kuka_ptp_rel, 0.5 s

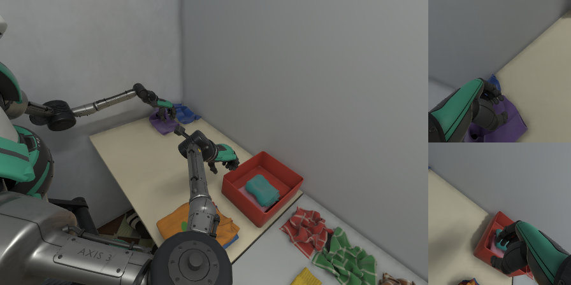R joints 81 56 -91 113 36 -62 71, 542 -175 183, 14 -1 -99, 99 1 14, 31, tips 15 24 124, 21 70 125, 4 70 126, -13 70 121, -28 72 110. L joints 32 30 -15 77 33 -58 2, 622 320 85, 8 0 -100, -99 7 -8, 25, tips 15 -27 124, 21 -67 125, 4 -67 125, -12 -68 121, -27 -71 109. Torso joints 310. Base. Camera 166 -516 707, 54 55 -63, 76 -65 8

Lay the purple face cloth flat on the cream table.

R: GRIP(31.3)
L: PTP_REL {A1 4.56, A2 -3.66, A3 -2.22, A4 -13.59, A5 1.36, A6 4.99, A7 -5.66}
L: GRIP(26.4)
L: SET_middle({middle_x 0.0, middle_y -1.4, middle_z 1.0})
